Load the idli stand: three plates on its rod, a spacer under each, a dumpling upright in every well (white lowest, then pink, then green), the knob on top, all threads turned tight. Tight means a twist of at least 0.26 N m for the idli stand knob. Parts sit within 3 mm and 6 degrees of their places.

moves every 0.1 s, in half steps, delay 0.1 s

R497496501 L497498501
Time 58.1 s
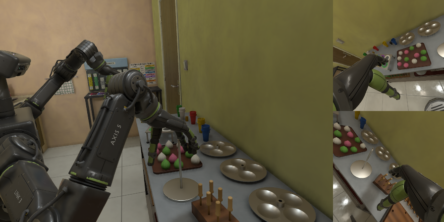C515 R498565377499600500584501555096t515488623i521606624m504606625r487607622l472604602e449570319 L445539476501600501416501445096t515512623i521394624m504394625r487393622l472396602e373511517

R497492501 L497492501
R497480501e500482500 L497480501e501482498
R497462501e500466500 L496464500e501464498
R497448501e500452500 L496450500e501454498
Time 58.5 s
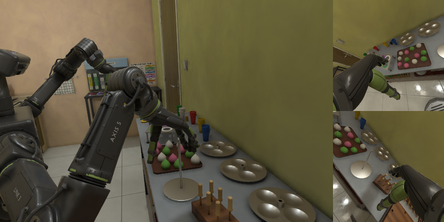C515 R498562377499600500584501555096t515488623i521606624m504606625r487607622l472604602e449568319 L445536476501600501416501445096t515512623i521394624m504394625r487393622l472396602e373509517

R498444503e502448501 L496448502e502454497
R498448503e500450500 L497450501e502454497
R497452501e500456500 L497454501e501456498
R497456501e498460499 L497456501e501458498
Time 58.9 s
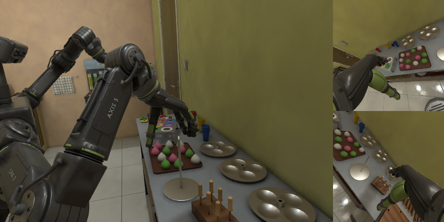C515 R498551377499600500584501555096t515488623i521606624m504606625r487607622l472604602e449557319 L445525476501600501416501445096t515512623i521394624m504394625r487393622l472396602e373499517

R497464501e498466499 L497464501e502462501
R497478501e497482501 L496480500e502472504
hold
L496500502
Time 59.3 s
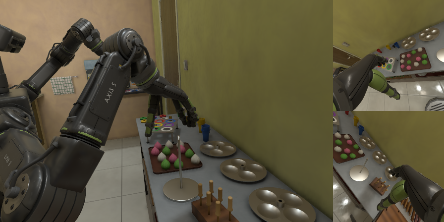C515 R498545377499600500584500555096t515488623i521606624m504606625r487607622l472604602e449550319 L445519476501600501416501445096t515512623i521394624m504394625r487393622l472396602e373491517

hold
hold
hold
hold
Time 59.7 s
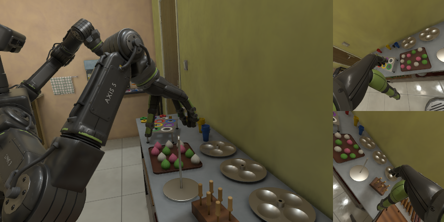C515 R498546377499600500584501555096t515488623i521606624m504606625r487607622l472604602e449550319 L445520476501600501416501445096t515512623i521394624m504394625r487393622l472396602e373491517

Li501500500r500513502l500503502
Li502500500m501500500r500540494l502524507
Li502500500m502500500r502561468l506556494
Lr503550450l507560465
Lr502524457l504536454
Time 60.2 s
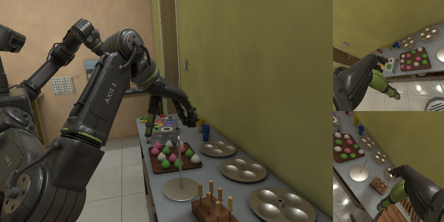C515 R498546377499600500584501555096t515488623i521606624m504606625r487607622l472604602e449550319 L445520476501600501416501445096t515512623i523395624m505394625r487437613l474425609e373491517

Lr501505479l501508468
Ll500499486
Lt500498501i501503501m500502500r500499495l501499494
L491502511t500488501i500515501m500512500
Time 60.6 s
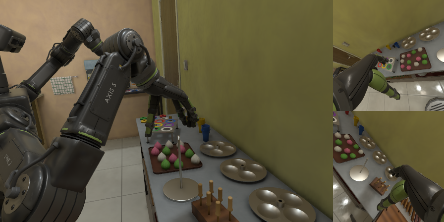C515 R498546377499600500584501555096t515488623i521606624m504606625r487607622l472604602e449550319 L445520476501600501416501445096t515512623i523394624m506394625r490461571l478461563e373491517

L484508525498496499500t500489501
L474518550497494498500t500487500i500511500m500512500
L463528571498492496500t500488500i500510500m500512500r500500499
L454534584498490496500t500487500i500511500m500512500
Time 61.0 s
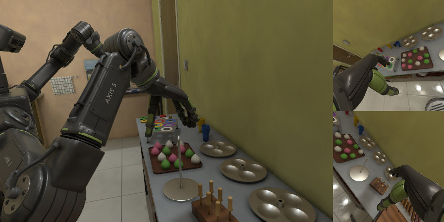C515 R498546377499600500584501555096t515488623i521606624m504606625r487607622l472604602e449550319 L443522481501600500418501443077t515500624i523410625m506406625r490460567l479461559e369494522

L450536591497488498500t500486500i500511500m500512500e433536555
L450536591497488498500t500488500i500511500m500512500e429538550
L451536590497488498500t500490500i500505500m500511500e428544547
L451536592497488498500t500498500i500505500m500505500e427548541
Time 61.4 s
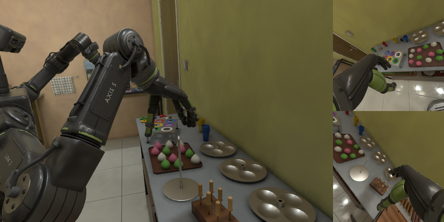C515 R498545377499600500584501555096t515488623i521606624m504606625r487607622l472604602e449550319 L433530500504600497423502437046t515483624i523423626m506422625r490460566l479461559e355502534

R497498501 L451538592497488498500t500498500m500503500e424550535
L451538592497488498500t500498499i500503499m500502499e423552529
L451536592498488496500t499500500i500501500m500501500e422550522
L451538592498488496500t500496500i500503500m500502500
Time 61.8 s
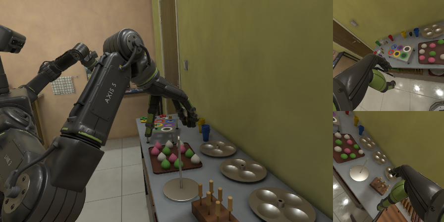C515 R498546377499600500584501555096t515488623i521606624m504606625r487607622l472604602e449550319 L423538520506600495429501430035t515479624i523428625m506428625r490460566l479461559e338513542

L450538591497488498500t501490498i500506499m500505499r500500497l500500498
L451536592497488498500t500499500i500499500m501500500r500499500l500500501
L451536592498488496500i500497500r500500501l500500501
L453538591498488496500m500497501r500500501
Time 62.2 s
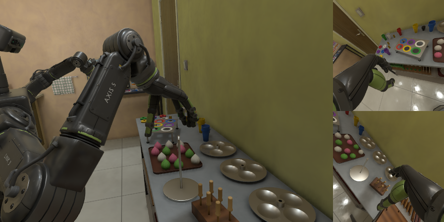C515 R498545377499600500584501555096t515488623i521606624m504606625r487607622l472604602e449550319 L413547540509599493435501424025t516472623i523432625m506432625r490460565l479461558e322524544

L450538591498488496500
L450536591498488496500
L451536592498488496500t500501500
L453538591500488496500
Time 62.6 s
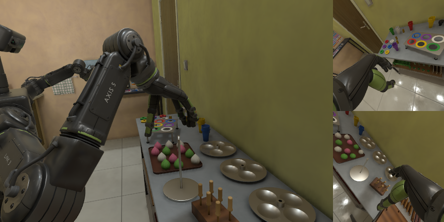C515 R498545377499600500584501555096t515488623i521606624m504606625r487607622l472604602e449550319 L403555560512599492442500418033t515477624i523429625m506429625r490460566l479461560e309533543

L453538591500488496500
L453536591499488494500
L453536591499486494500
L451536590498486496500
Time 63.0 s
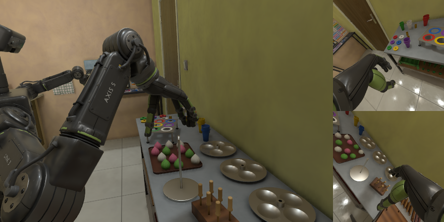C515 R498545377499600500584501555096t515488623i521606624m504606625r487607622l472604602e449550319 L393564580516598492450501414034t515478624i523429625m506429625r490460566l479461560e302537540

L451538590498488496500
L453538591500488496500
L454536589500488496500
L454536589500488496500
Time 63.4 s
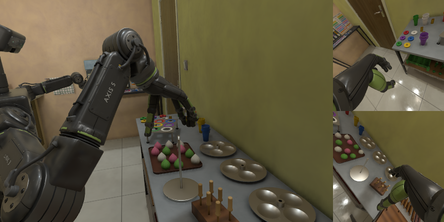C515 R498545377499600500584501555096t515488623i521606624m504606625r487607622l472604602e449550319 L382572600520598492458501409034t515478624i523429625m506429625r490460566l479461560e300539539

L454536589500488496500e522496507
L455534587499488497500e529494511
L457530584500488496500e539496513
L466526566499490497500e538500515
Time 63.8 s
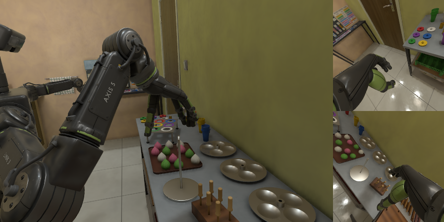C515 R498545377499600500584501555096t515488623i521606624m504606625r487607622l472604602e449550319 L372580619523597492466501406034t515478624i523429625m506429625r490460566l479461560e304539541

L477514544501492498500e530502512
L486506522501496498500e516500505
L494500506
hold
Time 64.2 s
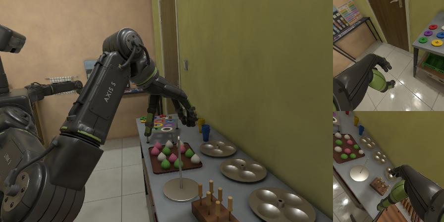C515 R498545377499600500584501555096t515488623i521606624m504606625r487607622l472604602e449550319 L367585630525596493471500404034t515478624i523429625m506429625r490460566l479461560e311539544

L499498497
hold
B504499494
B515498482
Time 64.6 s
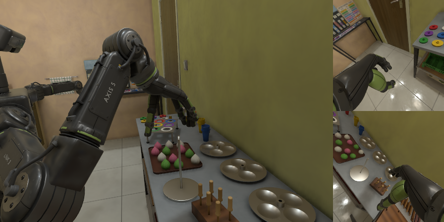C515 R498545377499600500584501555096t515488623i521606624m504606625r487607622l472604602e449550319 L367585630525596493471501404034t515478624i523429625m506429625r490460566l479461560e311539544

B528495465
B539493451
B547491440
B552489435
